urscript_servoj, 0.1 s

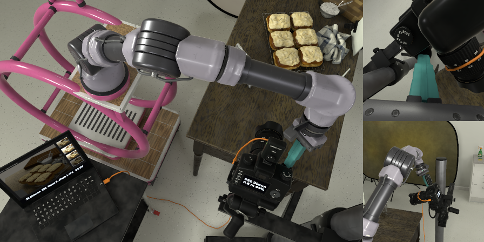R joints 24 44 39 68 -78 99 -60, 904 -227 1202, 0 -37 -93, -73 64 -26, 0. Camera 728 -578 2047, -16 38 -91, 92 38 0
servoj([0.4180, 0.7608, 0.6766, 1.1922, -1.3648, 1.7256, -1.0476])
rq_move(255)

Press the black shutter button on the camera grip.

servoj([0.4223, 0.7624, 0.6772, 1.1994, -1.3629, 1.7167, -1.0410])
